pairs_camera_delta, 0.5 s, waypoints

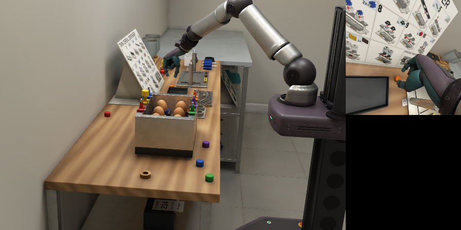R -8 -195 2144, -2 95 32, -84 -19 51, 16, tips 15 25 124, 15 68 126, 7 43 74, -10 40 66, -21 39 59. Base. Camera 593, 3 -94 -33

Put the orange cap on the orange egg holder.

position x=+3 y=+18 z=+30 rotation rx=+0.0 ry=+3.0 rz=+1.4 thumb thumb_x=+0 thumb_y=+0 thumb_z=+0 index index_x=+0 index_y=+0 index_z=+0 middle middle_x=+0 middle_y=+0 middle_z=+0 ring ring_x=+0 ring_y=+0 ring_z=+0 little little_x=+0 little_y=+0 little_z=+0 | base forward=+0 left=+0 turn_left=+0.0
